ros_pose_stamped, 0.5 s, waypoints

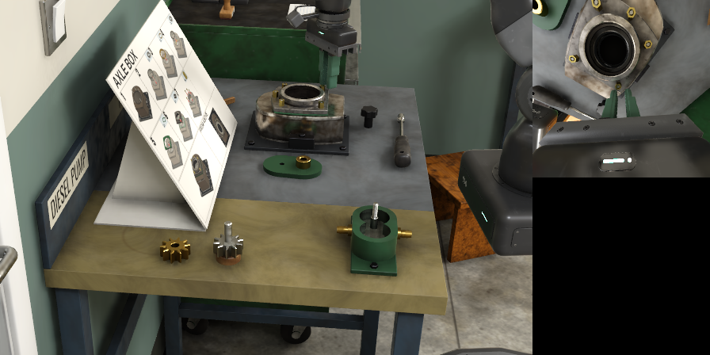R 412 -294 949, 0 0 -100, 49 -87 0, 13. Base. Camera 664 1307 1608, -7 -87 -48, -100 7 2
pose: {position: {x: 0.4120, y: -0.2944, z: 0.9491}, orientation: {x: 0.967, y: 0.254, z: 0.001, w: 0.000}}
gripper: {position: 0.0131}
base: {forward: 0.0000, left: 0.0000, turn_left: 0.000}

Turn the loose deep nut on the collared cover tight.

pose: {position: {x: 0.4136, y: -0.2818, z: 0.9483}, orientation: {x: 0.967, y: 0.254, z: 0.001, w: -0.001}}
base: {forward: -0.0001, left: -0.0002, turn_left: 0.000}
